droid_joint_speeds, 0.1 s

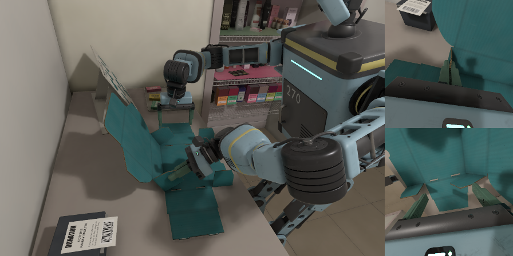R joints 93 22 -77 82 77 -97 -33, 528 -108 975, -2 -2 -100, 100 2 -2, 107. L joints 102 27 -118 109 -164 78 -68, 562 133 931, 84 10 -53, 9 -100 -4, 2. Torso joints 481. Base. Camera 619 628 1459, -18 -81 -56, -98 16 7

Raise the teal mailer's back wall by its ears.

[-0.04, -0.14, 0.01, -0.40, 0.15, -0.08, -0.19, 0.03, 0.00, 0.00, 0.00, 0.00, 0.00, 0.01, 0.00, 1.00, 0.000, 0.000, 0.000, 0.00]
